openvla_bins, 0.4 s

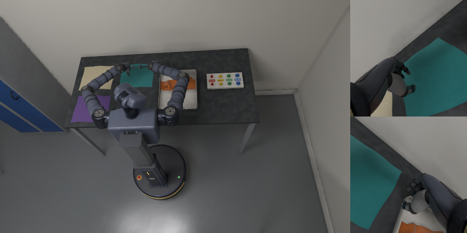R -175 -398 2075, 10 44 89, 1 -90 44, 20, tips 15 22 124, 16 71 125, 6 43 74, -10 40 66, -21 39 59. L -399 -387 2096, 9 44 89, 0 90 -44, 20, tips 15 -22 124, 15 -71 125, 6 -43 74, -10 -40 66, -21 -39 60. Base. Camera 1734, -9 -46 -88

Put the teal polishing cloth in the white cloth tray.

94 126 156 127 128 126 54 128 128 128 128 128 128 128 128 128 128 128 128 128 128 128 95 126 156 128 128 128 54 128 128 128 128 128 128 128 128 128 128 128 128 128 128 128 128 128 128
